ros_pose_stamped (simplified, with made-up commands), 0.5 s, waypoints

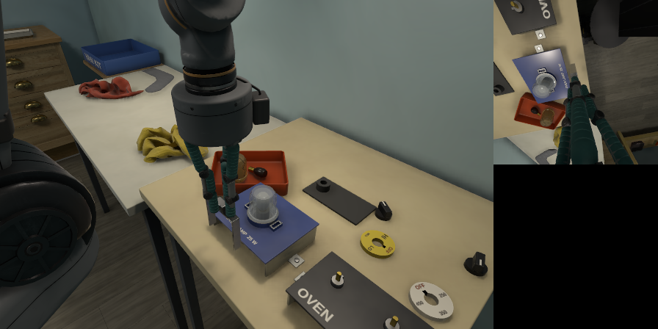R 431 125 143, 2 0 -100, -86 -51 -1, 18. Camera 235 -182 474, 51 64 -58, 77 -63 -2
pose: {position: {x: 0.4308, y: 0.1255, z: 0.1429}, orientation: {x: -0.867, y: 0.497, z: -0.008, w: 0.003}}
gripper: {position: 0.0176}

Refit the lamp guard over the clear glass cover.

pose: {position: {x: 0.5069, y: 0.1267, z: 0.1520}, orientation: {x: -0.867, y: 0.498, z: -0.005, w: 0.002}}
gripper: {position: 0.0083}
